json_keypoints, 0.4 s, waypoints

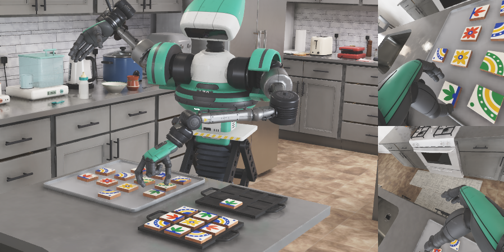R 415 -318 420, 77 23 -59, 4 -95 -31, 96, tips 15 -12 123, 21 106 124, 4 106 125, -13 107 122, -28 104 102. L 577 28 49, 1 0 -100, -62 78 -1, 58, tips 15 -10 124, 23 -83 125, 6 -83 125, -10 -40 66, -21 -39 60. Base. Camera 2230 836 632, -90 -38 -21, -39 92 3
{"right": {"points": [322.1, -345.0, 490.8, 412.7, -262.8, 437.9, 417.0, -372.8, 401.5], "thumb": [15.0, -12.0, 123.1], "index": [21.1, 105.6, 124.2], "middle": [3.9, 106.3, 125.3], "ring": [-12.5, 106.7, 121.6], "little": [-28.1, 104.4, 102.2]}, "left": {"points": [576.0, 27.9, 169.3, 552.6, 58.3, 49.1, 601.2, -2.8, 49.6], "thumb": [15.2, -10.0, 124.5], "index": [23.3, -83.0, 125.4], "middle": [5.9, -83.2, 125.0], "ring": [-9.8, -40.4, 65.8], "little": [-21.4, -38.8, 59.7]}, "base": [0.0, 0.0, 0.000]}

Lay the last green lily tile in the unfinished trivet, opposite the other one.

{"right": {"points": [322.1, -344.9, 490.8, 412.7, -262.8, 437.8, 417.0, -372.8, 401.4]}, "left": {"points": [575.8, 25.9, 169.4, 541.8, 42.4, 49.0, 611.9, 8.5, 49.7], "thumb": [14.6, -10.5, 123.8], "index": [23.3, -83.2, 125.4], "middle": [5.8, -83.4, 125.0], "ring": [-9.9, -40.4, 65.9], "little": [-21.1, -39.0, 59.3]}, "base": [0.0, -0.2, 0.000]}
